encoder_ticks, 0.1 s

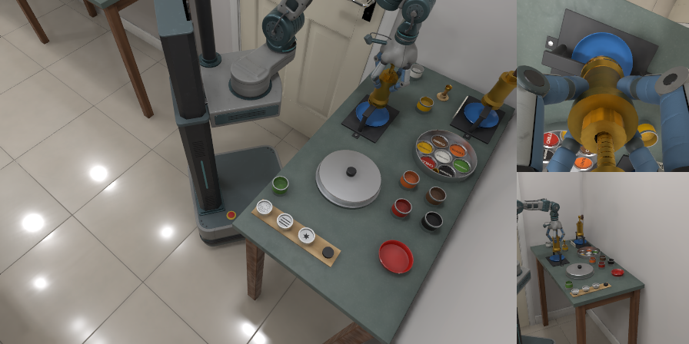R joints -34 81 16 90 -2 74 -58, 470 -189 182, 1 1 -100, 97 22 1, 46, tips 0 -32 156, 32 0 157, 0 33 157, -33 0 156. Torso joints 592. Base. Camera -151 -918 959, 14 52 -84, 97 -24 2
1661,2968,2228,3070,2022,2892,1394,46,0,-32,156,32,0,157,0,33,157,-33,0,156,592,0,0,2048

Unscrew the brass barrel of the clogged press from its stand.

1645,2979,2237,3052,2038,2901,1053,31,0,8,130,-24,0,109,0,-24,110,23,0,110,590,0,0,2048
